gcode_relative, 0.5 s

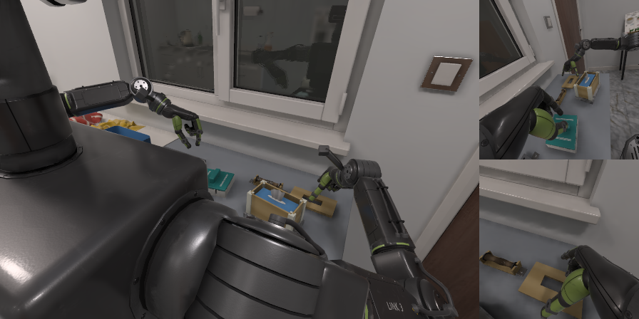R 593 -235 67, 4 46 -88, 100 -8 1, 72, tips 15 -12 123, 15 106 124, 6 44 74, -10 40 66, -21 39 60. L 465 159 199, -18 -38 -91, -60 77 -21, 4, tips 15 -33 125, 15 -60 126, 7 -44 74, -10 -40 66, -21 -39 59. Base. Camera -67 -248 541, 78 35 -52, 43 -90 3

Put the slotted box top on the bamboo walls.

T1 G91 G1 X-1.0 Y-2.5 Z-16.5 A0.0 B0.0 C0.0 S71.7
T2 G91 G1 X0.0 Y0.0 Z0.0 A0.0 B0.0 C0.0 S4.5
